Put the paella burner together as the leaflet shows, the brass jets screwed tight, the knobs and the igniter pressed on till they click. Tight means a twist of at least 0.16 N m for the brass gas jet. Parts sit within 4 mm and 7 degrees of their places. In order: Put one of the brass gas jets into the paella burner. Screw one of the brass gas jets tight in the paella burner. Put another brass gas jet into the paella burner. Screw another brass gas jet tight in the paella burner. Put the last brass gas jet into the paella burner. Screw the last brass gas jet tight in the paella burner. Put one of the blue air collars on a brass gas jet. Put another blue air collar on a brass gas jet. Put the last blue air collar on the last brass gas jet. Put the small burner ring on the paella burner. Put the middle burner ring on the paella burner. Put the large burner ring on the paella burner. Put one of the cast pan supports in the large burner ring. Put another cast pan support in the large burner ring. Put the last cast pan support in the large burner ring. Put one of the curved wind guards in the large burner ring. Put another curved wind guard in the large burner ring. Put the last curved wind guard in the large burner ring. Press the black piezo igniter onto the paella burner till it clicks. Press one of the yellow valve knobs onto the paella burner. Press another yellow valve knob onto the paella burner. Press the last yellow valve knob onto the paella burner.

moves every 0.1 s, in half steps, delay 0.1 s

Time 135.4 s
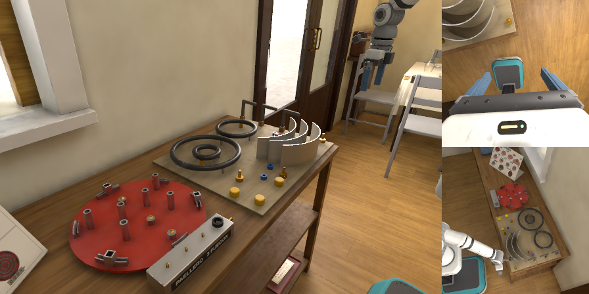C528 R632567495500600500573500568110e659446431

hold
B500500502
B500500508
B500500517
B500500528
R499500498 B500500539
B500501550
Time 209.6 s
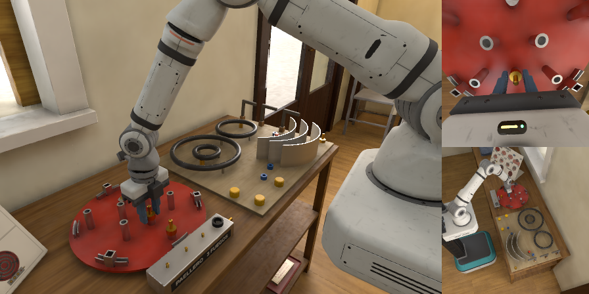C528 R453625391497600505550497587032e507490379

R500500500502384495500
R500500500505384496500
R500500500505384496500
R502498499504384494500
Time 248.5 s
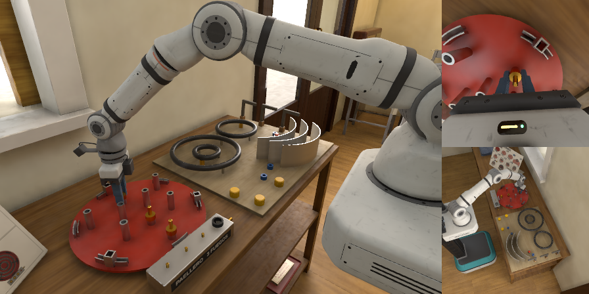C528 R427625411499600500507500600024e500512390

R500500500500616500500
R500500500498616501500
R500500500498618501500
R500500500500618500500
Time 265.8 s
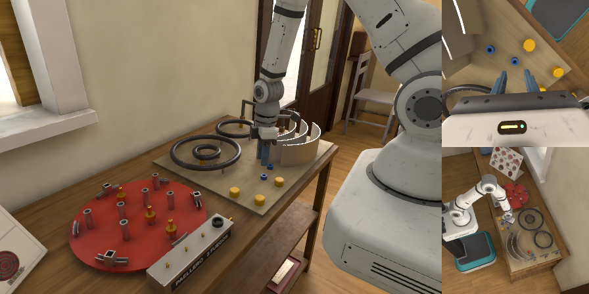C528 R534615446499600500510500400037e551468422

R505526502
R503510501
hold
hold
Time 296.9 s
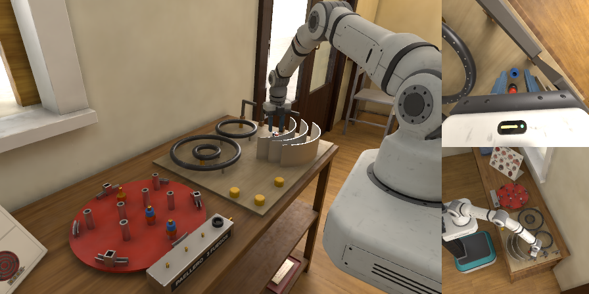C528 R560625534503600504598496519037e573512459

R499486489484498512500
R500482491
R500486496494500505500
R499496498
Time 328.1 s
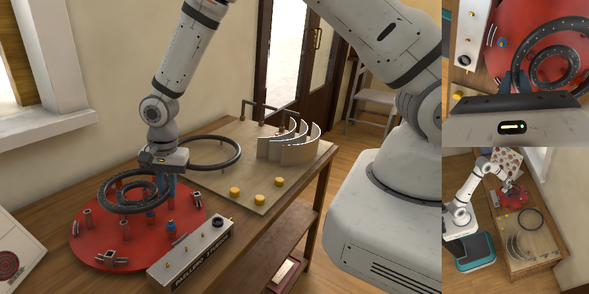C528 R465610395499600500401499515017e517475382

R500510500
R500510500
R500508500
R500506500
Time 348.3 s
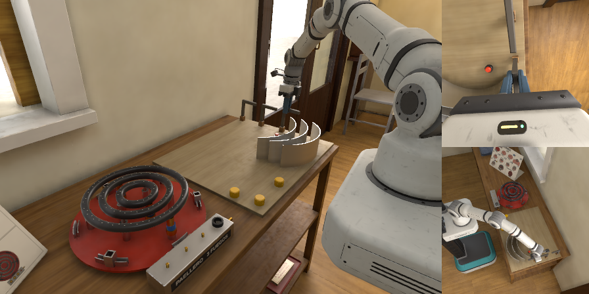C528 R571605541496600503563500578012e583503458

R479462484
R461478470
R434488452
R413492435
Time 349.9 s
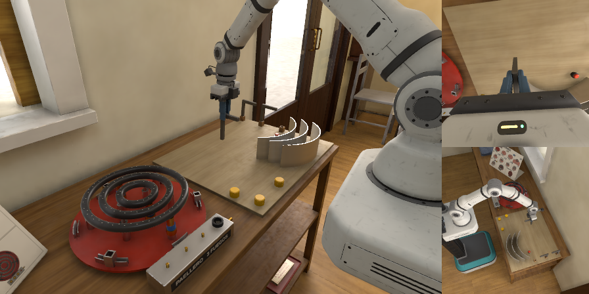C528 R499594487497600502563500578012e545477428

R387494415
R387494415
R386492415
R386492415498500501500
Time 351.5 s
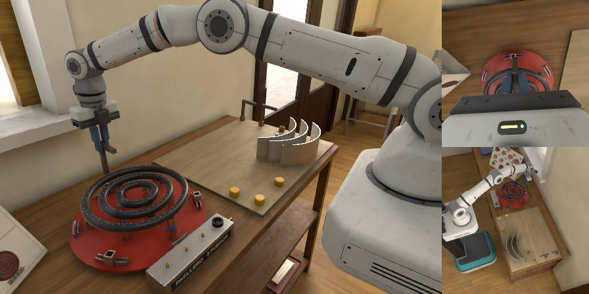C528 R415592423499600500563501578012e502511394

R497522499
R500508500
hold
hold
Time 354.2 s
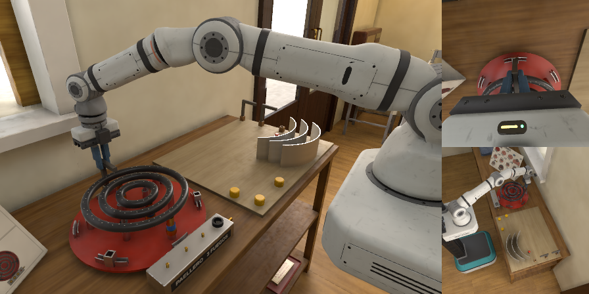C528 R415605422499600500563500578012e500519394

R501510502
R501510502
R502506499
R502502499501500497500
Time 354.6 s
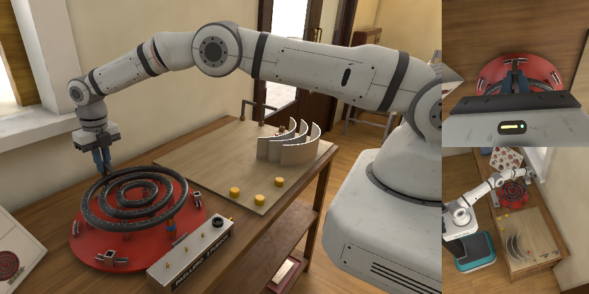C528 R415607422499600500563501578012e499520394

hold
hold
hold
R503502501500500500515
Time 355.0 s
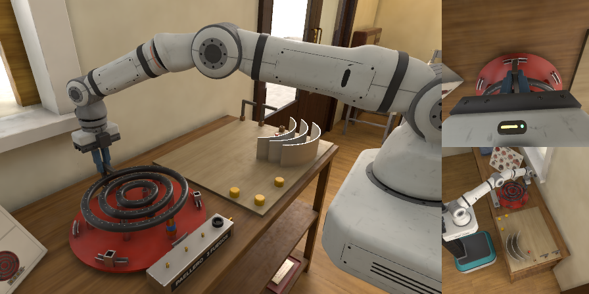C528 R415607422500600500563500578012e499521394

R503502501500500500514
hold
hold
hold
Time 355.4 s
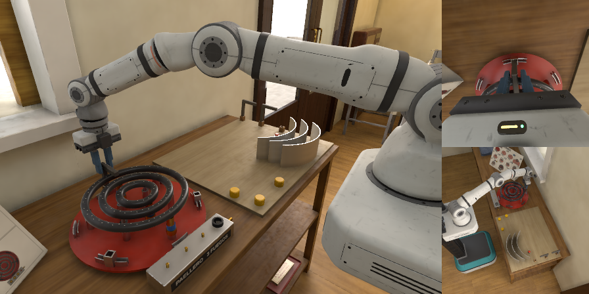C528 R415608422500600500563500578026e499521394

hold
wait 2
R500476500
R500454500
R504444505
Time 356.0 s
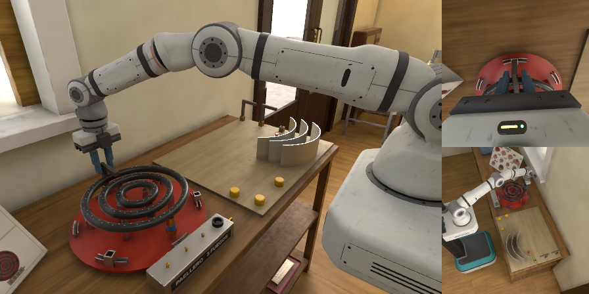C528 R415607422500600500563500578026e499520394

R515454513500500500503
R534470533
R554484552501500502500
R576492574
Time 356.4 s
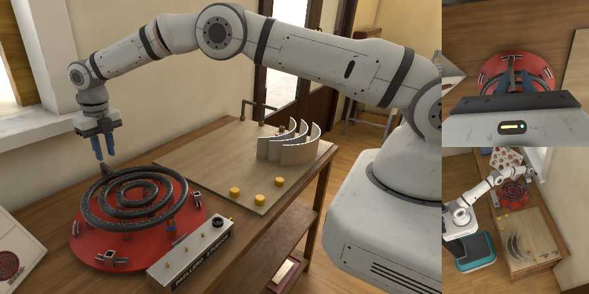C528 R418597425500600500563500578029e502511396

R591494587501500502500
R599494594503500501500
R602492595503500501500
R602492595503500501500
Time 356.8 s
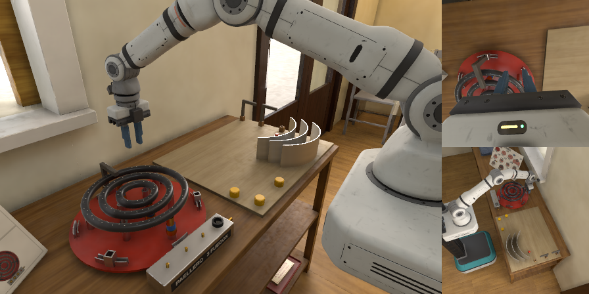C528 R435596442498600501563500578029e511497404

R602494595502500504500
R600494596
R600494596503500501500
R600494596503500501500
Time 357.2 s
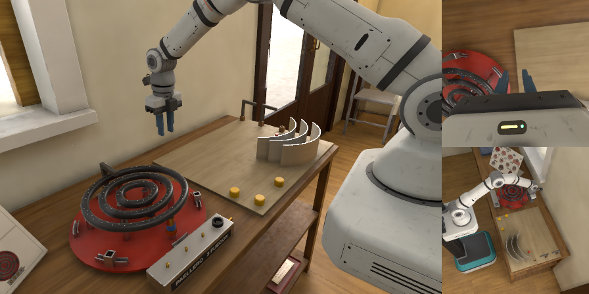C528 R456595462496600502563501578029e523487415

R600494596503500501500
R602494595503500501500
R600494596503500501500
R600494596504500503500
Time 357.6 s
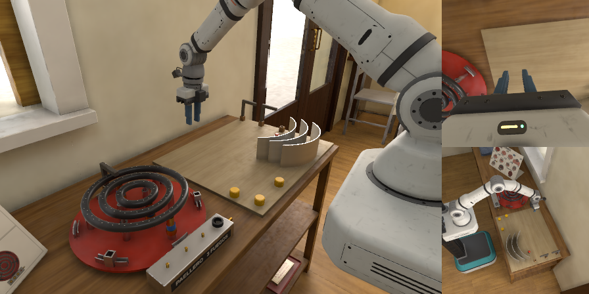C528 R477594482495600504563500578029e534484425

R600494596
R601494593503500501500
R599496594503500501500
R600494596
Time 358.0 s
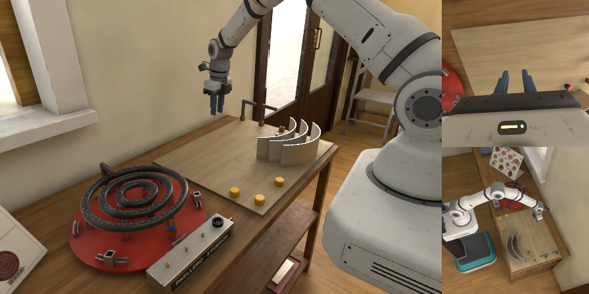C528 R497593502493600506563500578029e545484434

R600494596502500504500
R600496596
R600496596504500503500
R600496596
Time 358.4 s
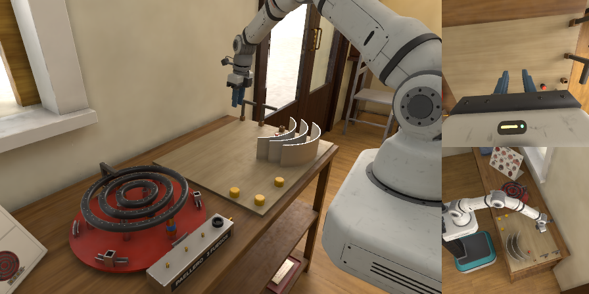C528 R518592522491599506562501578029e557489444

R600494596503500501500
R600494596504500503500
R596496591
R581498576
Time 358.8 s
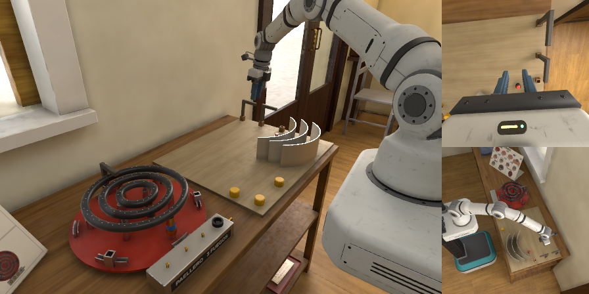C528 R539591543490599508562500578029e568500454

R562502559503500501500
R536512538
R519522520
R506518508
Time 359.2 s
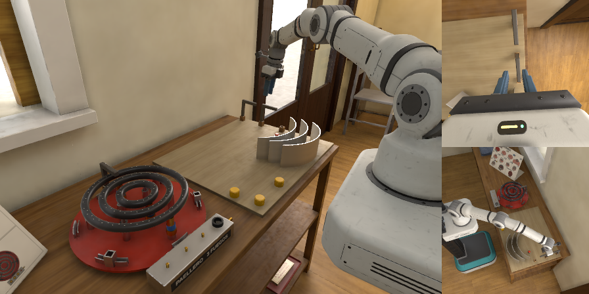C528 R552591555489599509562500578029e575515460

hold
R502500499
hold
hold
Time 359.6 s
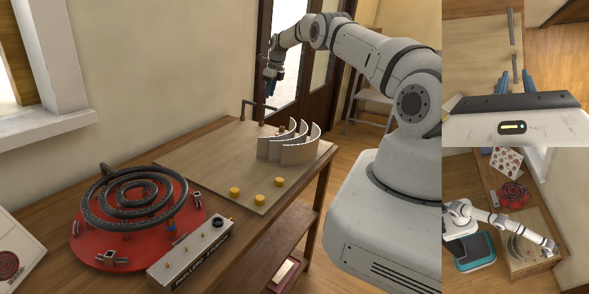C528 R553593556489599509562500578029e576518461

R501520497
R502538495
R500552496
R496548502
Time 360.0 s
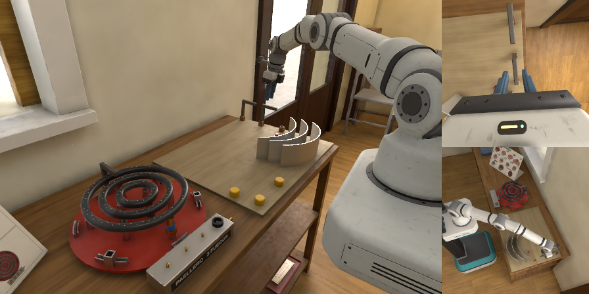C528 R553598556489599509562500578029e576519461

R494546505501500502500
R494540505
R496524502
R500508500
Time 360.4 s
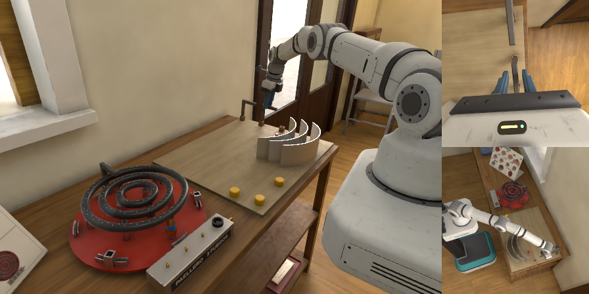C528 R552607557488599510562500578029e575526462

hold
hold
R500500500500500500471
hold
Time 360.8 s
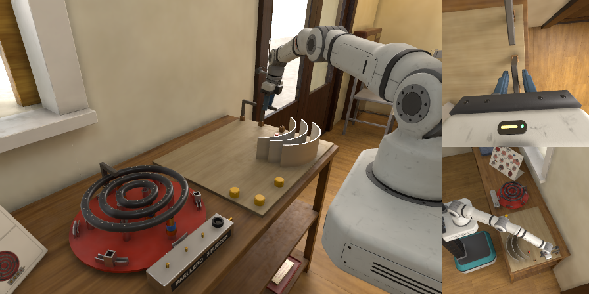C528 R552608557488599510562500578029e575527462

hold
hold
hold
hold
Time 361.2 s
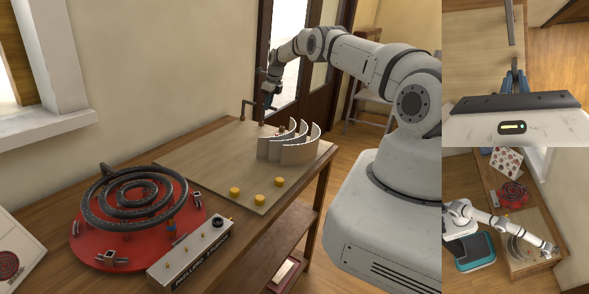C528 R552608557488599510562500578012e575527462

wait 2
R500478500
R500454500
R500420500
R500402500
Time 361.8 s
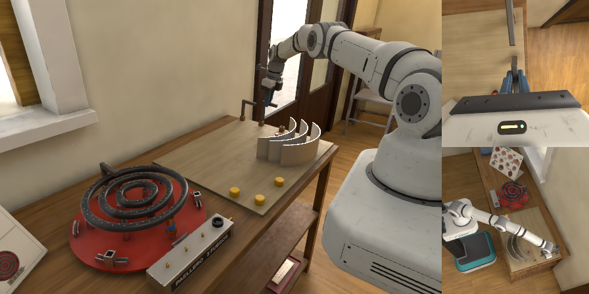C528 R552603557488599510562500578012e575524462

R497404495
R493420486499496498500
R483444470499490498500
R473462458501486497500
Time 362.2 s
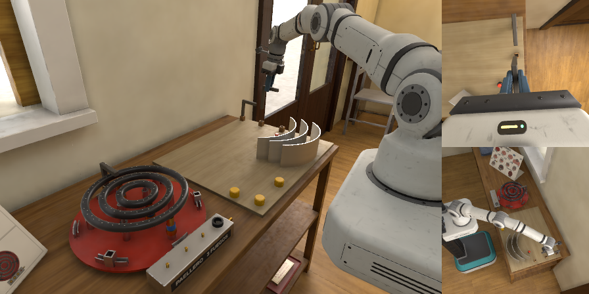C528 R551585555489599509561499579012e575512460

R461480432501480497500
R448490412501474497500
R437496393498468496500
R432496384500464496500
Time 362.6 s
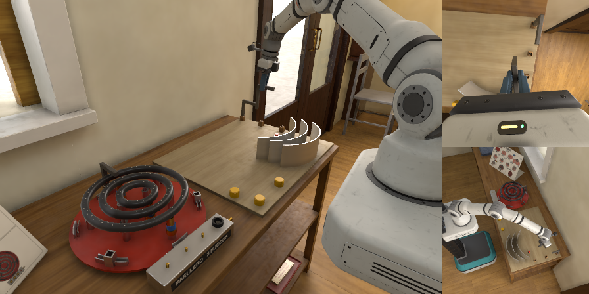C528 R542582540489599509547498588012e571494452

R430498378500462496500
R429496377498462496500
R429498377498462496500
R428498379498462496500
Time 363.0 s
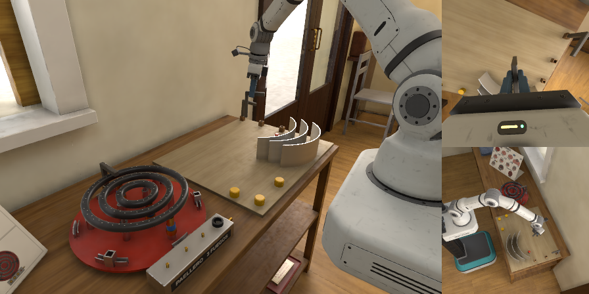C528 R528581515490599506522496597012e564477439

R429498377498462496500
R429496377498462496500
R430496378499462498500
R428498379499462498500
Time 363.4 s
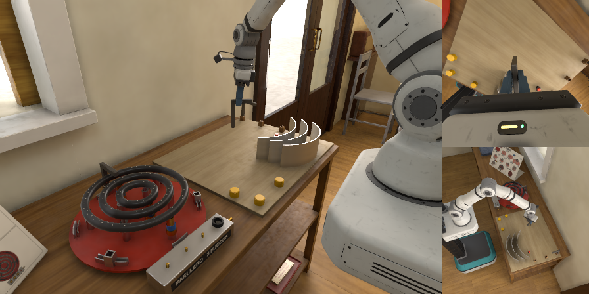C528 R513581489492600503495496600012e557467426

R428498379497462499500
R428498379496462497500
R428498379497462499500
R428498379499462498500
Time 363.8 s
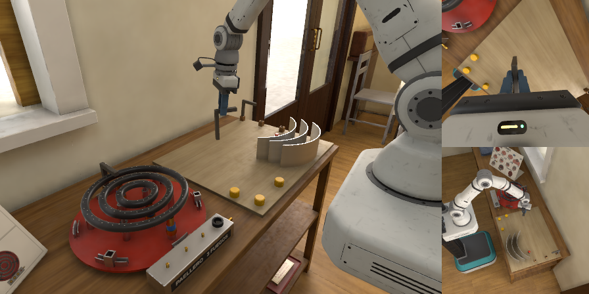C528 R498581464493600500468498595012e550462414

R427498378497462499500
R427496378497464499500
R428498379497464499500
R428498379497462499500
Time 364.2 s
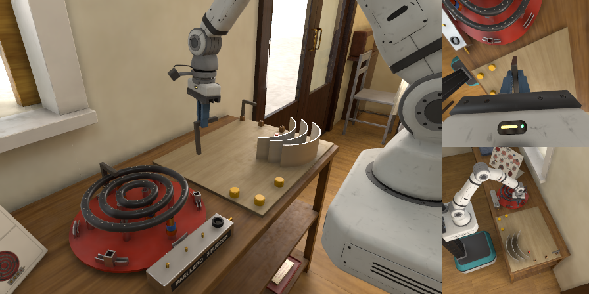C528 R483581438494600498444499583012e543460402

R428498379498462501500
R426498380496462502500
R426498380496462502500
R425498378496462502500
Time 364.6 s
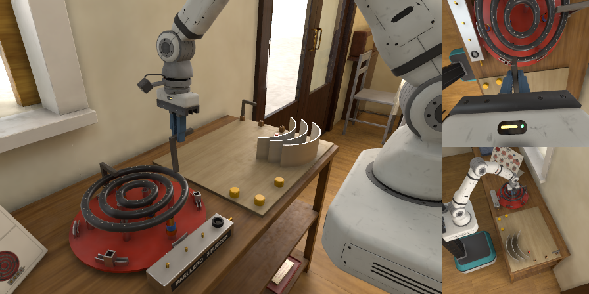C528 R469581413496600495423500564012e536460390

R425498378496462502500
R427498378496462502500
R426498380496464502500
R428498384496464502500
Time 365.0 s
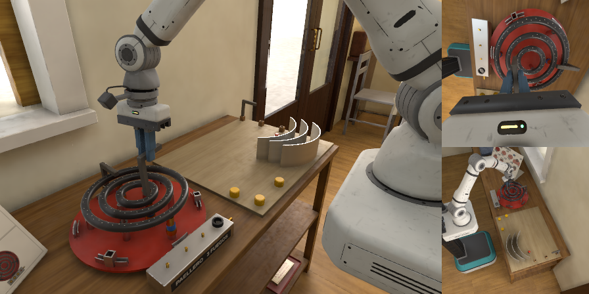C528 R454581388497600492409500541012e528464379

R436498395496468502500
R446500413496474502500
R460510437498480501500
R473524458498486501500
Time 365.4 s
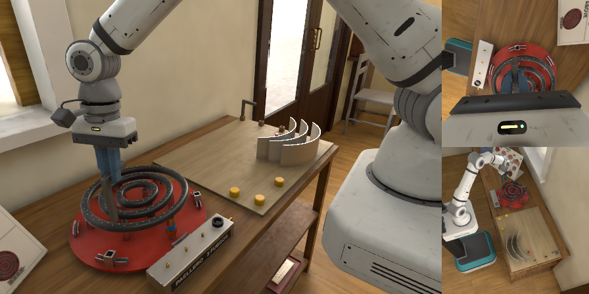C528 R442581367498599490402500520012e520470369

R485546478
R495560489499498503500
R498560496
R500546500
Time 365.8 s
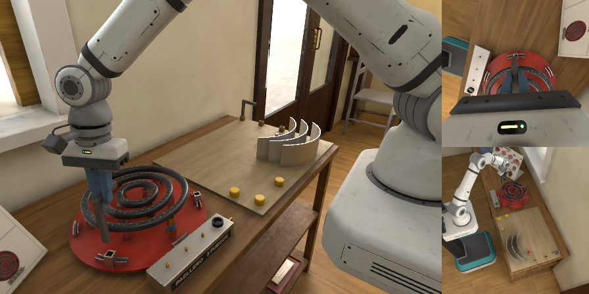C528 R439591363498599489401499515012e515476367

R501524502500500500500
R503508501
hold
hold
hold
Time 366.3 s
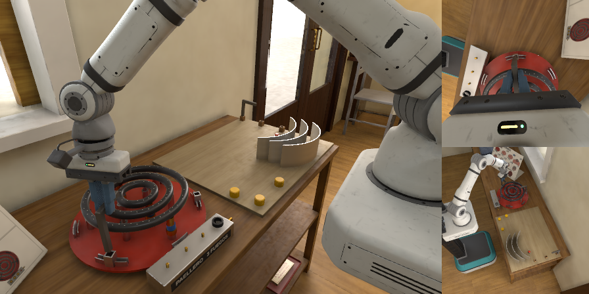C528 R439596363498599490401500515012e512479367

R500498500
R500502500
R500508500
R498510501500498500500
R498510501
R500510500
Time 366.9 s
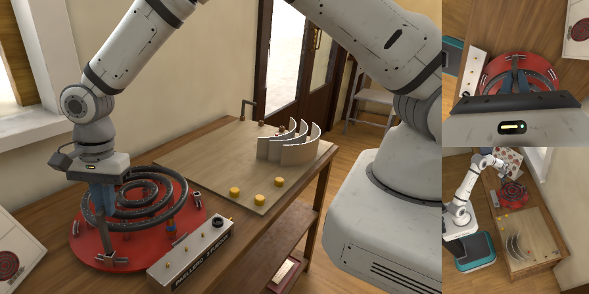C528 R439598363498599490401500515012e511480367

R500510500
R500510500
R502510499
R502510499
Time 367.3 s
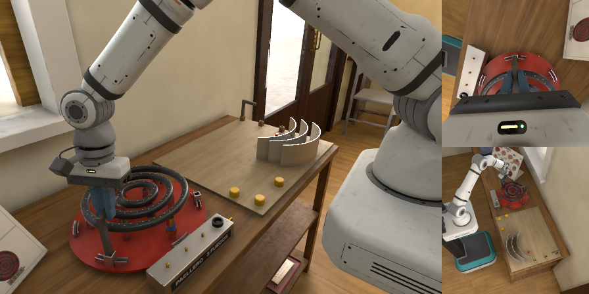C528 R439600363498599490401500515012e510482367

R502510499
R500510500
R500510500
R500510500
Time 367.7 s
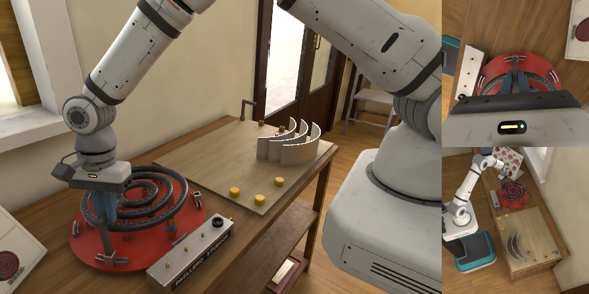C528 R439603363498599490401499515012e510483367

R500510500
R500510500
R500510500
R502510499
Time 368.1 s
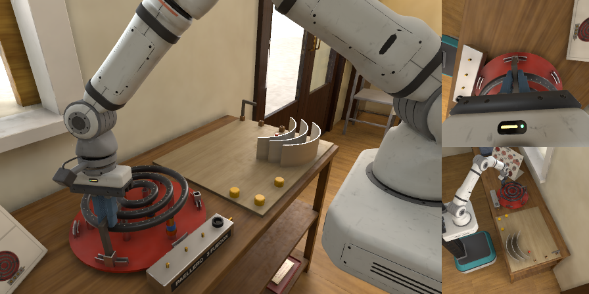C528 R439605363498599490401500515012e509484367

R502508499
R502504499
hold
hold
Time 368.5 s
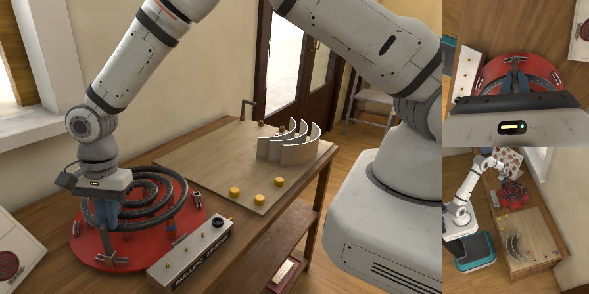C528 R439607363498599490401499515012e508485367

R500498500
hold
hold
hold
R500500500500500500514
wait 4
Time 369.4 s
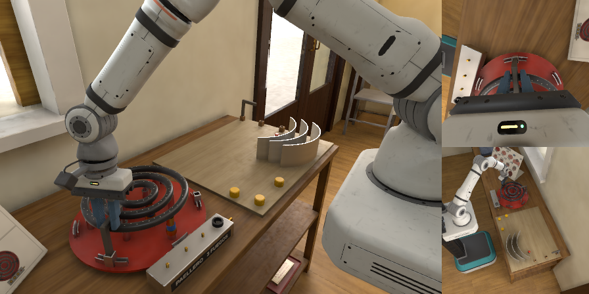C528 R439607363498599490401500515025e508485367

hold
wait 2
R500478500
R502456499
R505448506501502502500
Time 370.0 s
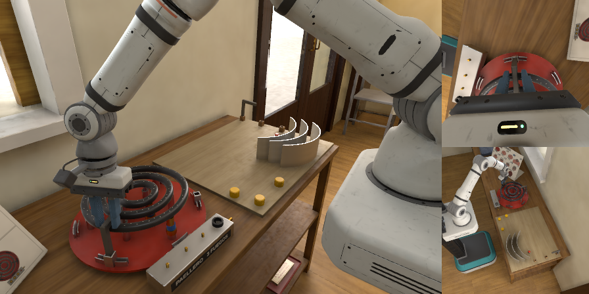C528 R439604363498599490401500515026e508485367

R511456517501506502503
R521472543503512501500
R533488568503520501500
R549496596504528503500
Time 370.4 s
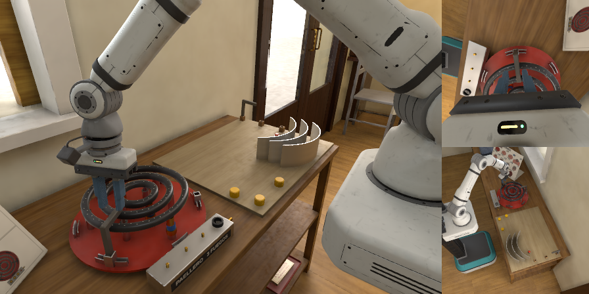C528 R442596369496600491402498521029e513478368

R560498615506534504500
R565496624507538505500
R566496626505540506500
R564498627505538506500
